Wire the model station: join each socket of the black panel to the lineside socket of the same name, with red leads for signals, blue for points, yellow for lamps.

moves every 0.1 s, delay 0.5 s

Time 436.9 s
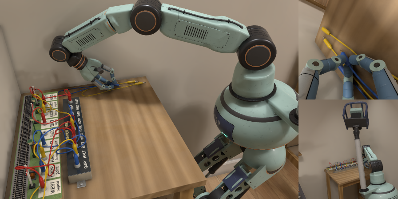C534 R463651500566571522431570481007t500487646i509505646m490505646e500572477

R504494502496499516500
R505492502495499516500
R506491502495500516500
R505489502495500516500
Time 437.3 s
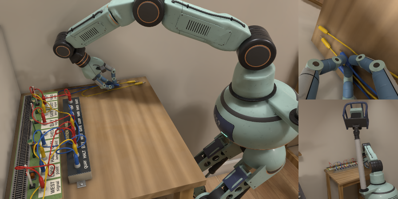C534 R463651501559578521425562479006t500487646i509505646m490505646e503563477

R504487502495499517500
R503486501495499518500
R503486501495500517500
R502492501497500510500
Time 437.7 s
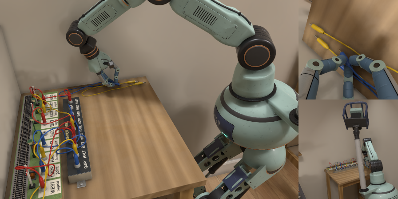C534 R464649501540591515413542475006t500488645i508505646m490506646e512546477

hold
R499500499
hold
hold
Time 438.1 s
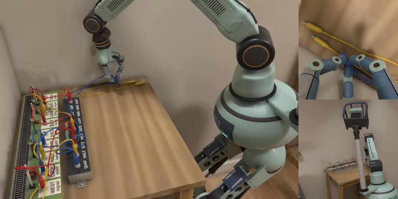C534 R466645501519598509406521472006t500488646i508505646m490505646e524531478

hold
R491489493498500503500t500510495i485493491m516492490
R482478485497500506500i485492491
R476471479497500509500
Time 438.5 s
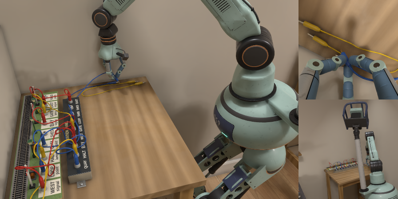C534 R466642502506600505404508472006t500488646i508505646m490505646e528527478

R472467476496500510500
R469467476495499510500
R467471476495499510500
R463476477496500511500
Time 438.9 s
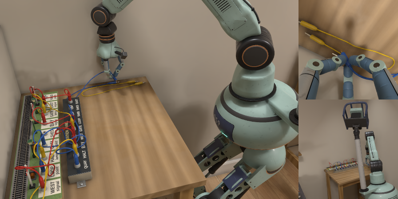C534 R464640500505600504404506472006t500488646i508505646m490505646e529526477

R460482478496500511500
R457489479495500510500
R454495481495500511500
R452499482496500511500
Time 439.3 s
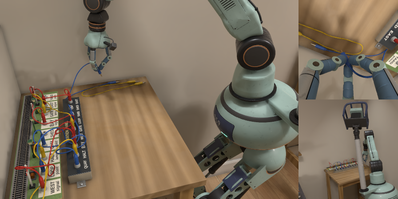C534 R450625489489599497405489471006t500488646i508505646m491505646e532523474

R452502483496500511500
R453508483496500509500
R457515485497500506500
R472523490
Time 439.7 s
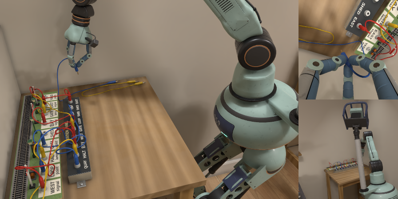C534 R431618478474596491408472473006t500488646i508504646m491505646e529526472

R487529495500500502500
R496526499
R500520500
R500512500
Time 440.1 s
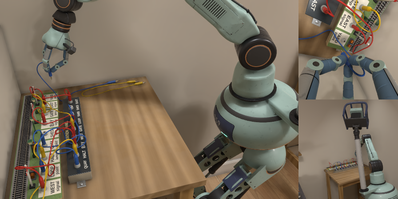C534 R413618471462592486412460474006t500488646i508504646m491505646e519536472

hold
Ri484493491
hold
hold
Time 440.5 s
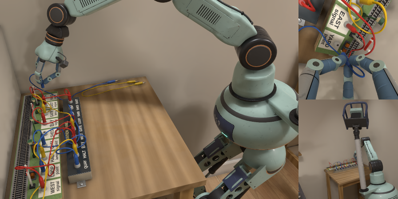C534 R405630468460590485413457475006t500488646i508504646m491505646e512545471

hold
hold
hold
hold
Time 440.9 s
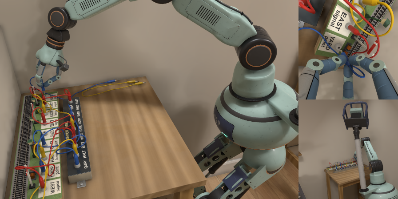C534 R405632468459590485413457475006t500488646i508505646m491505646e512546471

hold
R501503500499500499500
R501505500498500499500
R501506501
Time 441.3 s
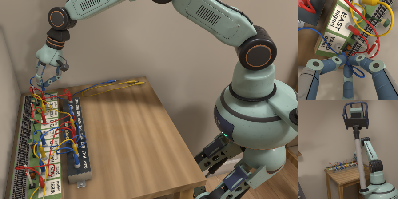C534 R405632468459590485413457475006t500488646i508505646m491505646e512546471

R500505500
R500503500
R499502500
R499502501
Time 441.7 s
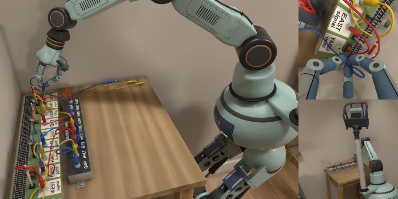C534 R405632468460590485413457475006t500488646i508505646m491505646e511546471

R499502501
R500502500
R500502499
hold
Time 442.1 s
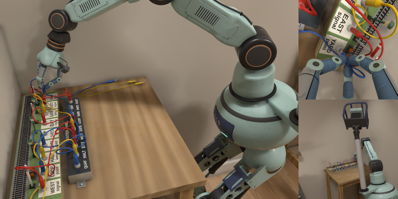C534 R405634468460590484413457476006t500488646i508505646m491505646e511547472

R500501500
hold
hold
R500502500
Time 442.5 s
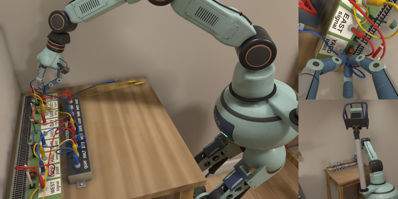C534 R405635468460590484413457476006t500488646i508505646m491505646e510547472

R500504500
R500506500
R500506500
hold
hold
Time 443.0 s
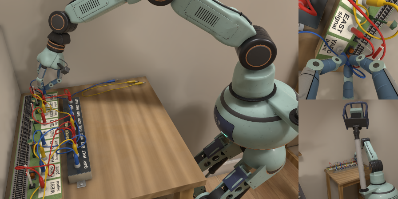C534 R405635468460590484413457476006t500488646i508505646m491505646e510547472

hold
R500502500
Rt499507497i488495493m512494493
Rt500502499i496498498m504498498
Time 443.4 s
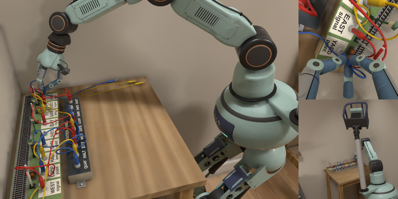C534 R405636468460590484413457476006t500488645i508505646m491506646e510548472

R499501499500499499500t500499500i501500500m499500500
R498498499503496494500t500497500i503501500m497501500
R498495500506492489500
R498494500508491487500
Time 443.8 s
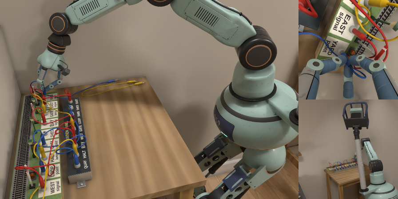C534 R405637468460590484413457476006t500488645i508505646m491506646e510548472

R498494500508491487500i503502500m499501500
R499496500505495492500i503502500m499501500
Rt500499501m499501501
Rm499501501
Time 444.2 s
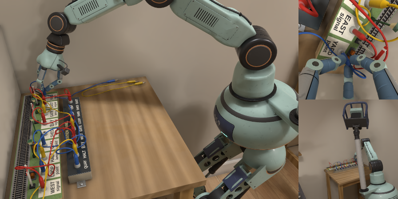C534 R405636468464592484412461472009t500486646i510506647m489507646e509550472

hold
R500500500t500504500i496498500m504497500
Rt500505500
R500500500t500505500m505497500
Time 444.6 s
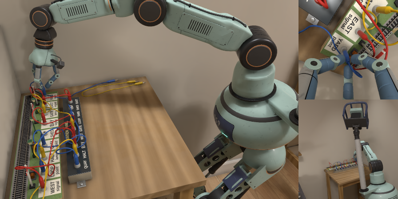C534 R405634468481598491411479459013t500485646i513507646m487507646e503563471

R500501500t500503498i495497497m505497497
Rt500516491i480488486m520489486
Rt500506497i493496496m508496495
Rt500508497i490494494m511494494
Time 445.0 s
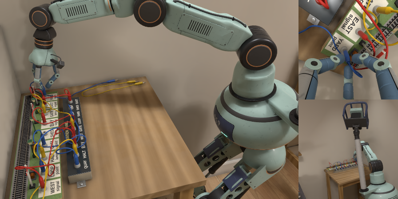C534 R405634468482598491411480459016t500484647i514508647m486508647e503563471

Rt500503499i495498498m506497498
Rm505497498
hold
Rt500503499
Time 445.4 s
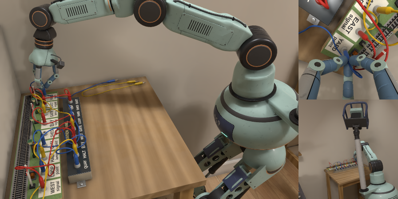C534 R405634468481598491411479459004t500490646i509505645m492505646e503563471

R500503500
R500506500
R500509500m506497497
R500512500
R500514500t500504498i494496497m507496496
R500516500t500504498i493495496m508495496
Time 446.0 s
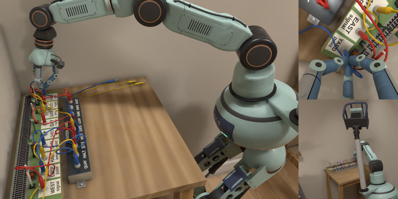C534 R405634468481598491411479459002t500491645i508505645m493504646e503563471

R500518500t500505498i492494496m509494495
R499517499i490494495m510493495
R500516499t500506497i489493494m511493493
Rt500507497m512492493
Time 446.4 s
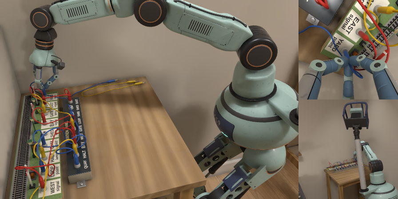C534 R405635469481598491411479459001t500492645i508505645m493505646e503563471

Ri487491493m513491492
Rt500508496i487491492m514491491
R499514499i486491492
R499509499t500504498i491493495m510493494
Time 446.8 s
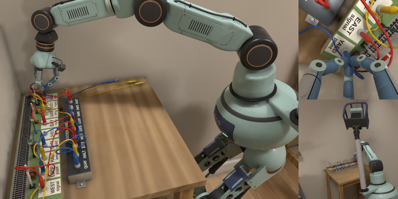C534 R405637469480598491411478459001t500493644i508506645m493505645e502563471

R499502499t500497501i499498499m501498499
R500496499t500492502i505502501m495502501
R500491499t500492502i506503501m494503501
R500491499t500493502i506503502m494504502
R500496500t500497501i503501501m497502501
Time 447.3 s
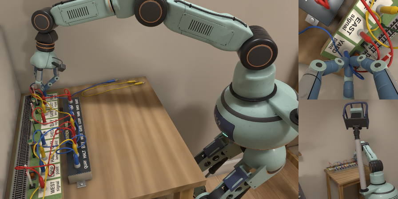C534 R405637469480598491411478459001t500493644i508506645m493505645e503563471

hold
hold
Rt500490500i501501500m499501500
Rt500482500
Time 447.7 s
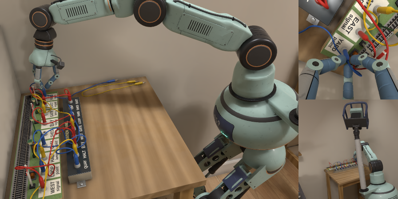C534 R405634468481598491411479459012t500486646i512507646m488507646e503563471

hold
hold
hold
hold
hold
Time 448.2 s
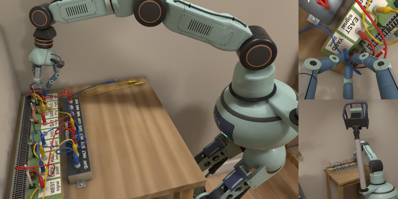C534 R405634468481598491411479459020t500479647i514508646m486508647e503563471

hold
hold
R500501500
R500503500
R500503500
R500502500
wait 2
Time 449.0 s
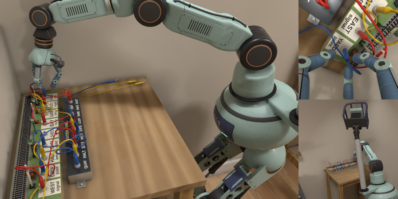C534 R405634468481598491411479459030t500466647i515509647m485509647e503563471

hold
Rt500510501
hold
Rt500511500
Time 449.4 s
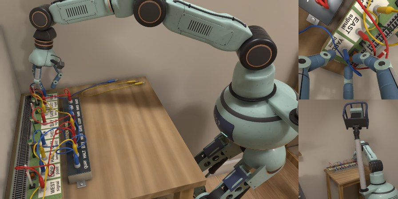C534 R405635468481598491411479459030t500466647i515509647m485509647e502563471

Rt500510499
hold
hold
hold
hold
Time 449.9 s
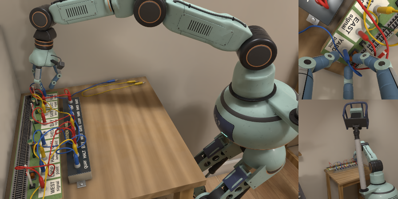C534 R405635468481598491411479459024t500474648i515509647m485509647e502563471

hold
Rt500505500i496498500m505497500
R500501500
Rt500505500i496497500
R500501500t500505500i496497500m504498500
R500504500t500510495i488493493m513492492
R500507500t500502500i497499500m502499500
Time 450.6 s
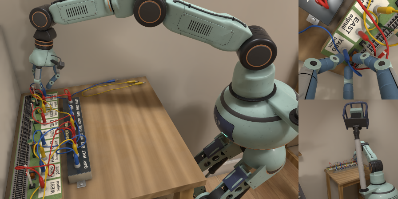C534 R405635468481598491411479459018t500483647i515509647m485509647e503563471

R500509500
R501511500t500503499i496498498m504497498
R500513500t500506497i493496496m508495495
R500512499t500507496i491494494m510493494
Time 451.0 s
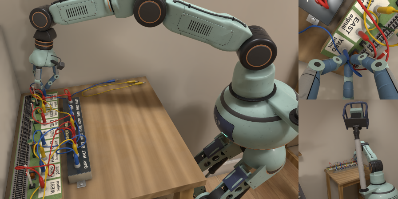C534 R405635468481598491411479459009t500488647i511506647m490506647e502564471

R500511499t500508496i490494494m511493494
Rt500508496i489493494m512492493
Rt500509496i488492493m513491492
Ri487491493m514491492
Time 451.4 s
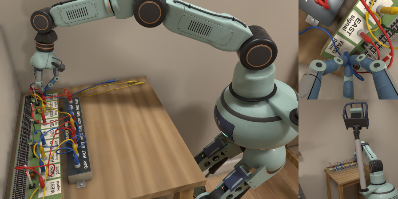C534 R405638469481598491411479459006t500490647i510506647m490506647e502564471

Rt500508497i490493495m511493494
R500506499t500503499i496498498m504497498
R500501500t500499500i501501500m499501500
R499493499t500496500i503502500m497501500
R499486499m497501500
R500487500m498501500
Rt500498500i501500500
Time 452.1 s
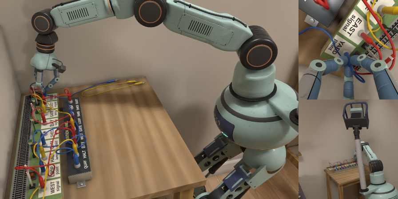C534 R405638469480598491411479459005t500491646i509506646m491506646e502564471

R500500500t500498500i501500500m499500500
hold
Rt500487501i503501501m498501500
Rt500480501
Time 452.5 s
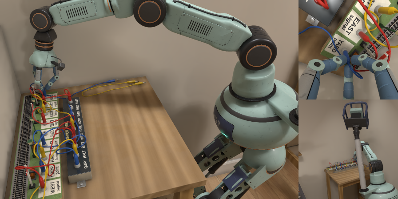C534 R405635468481598491411479459010t500488646i511508646m488507647e503563471

Rt500483500
Ri501500500m499500500
hold
hold
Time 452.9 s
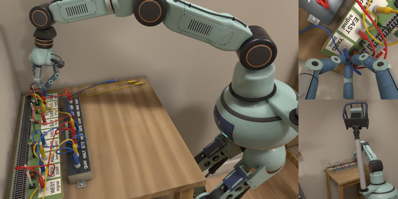C534 R405634469481598491411479459014t500485646i513508646m487508647e503563471

hold
hold
hold
hold
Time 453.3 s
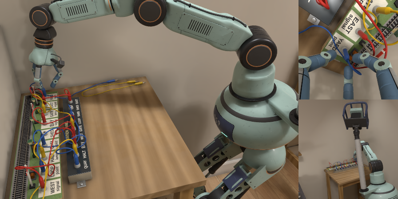C534 R405634469481598491411479459029t500467647i515509647m486509647e503563471

R499485500
R501471501
R514470508
R530477516501501499500
R540486520502502497500
R542495522503502496500
R543500522504503496500
R544502523504503496500
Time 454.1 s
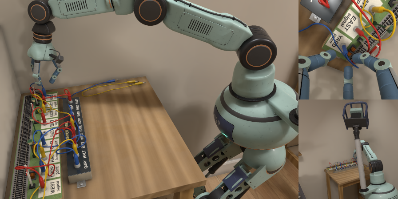C534 R405628469481598491411479459029t500466646i515509647m485508647e503562471

R544504523503503496500
R543507522503503496500
R542510521503503496500
R541513521503502496500
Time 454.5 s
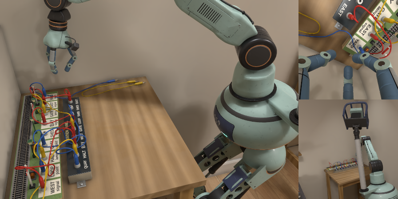C534 R420621477484599494410483461029t500466646i515509647m485508647e515541472

R541515522504502496500
R541518522504503496500
R540519521503503496500
R539518520503503496500
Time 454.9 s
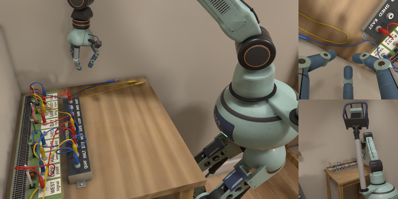C534 R440623488488599500407489464029t500466646i515509647m485508647e526528474

R538517519503503496500
R536517519503503496500
R529514515502502496500
R522510511502501497500
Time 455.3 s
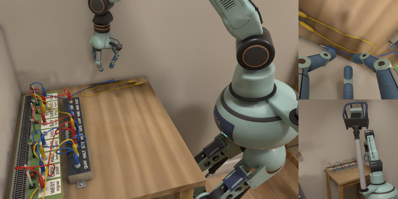C534 R458630498493600505406495468029t500466646i515509647m485508647e534522475

R512506506
R504502502
hold
hold
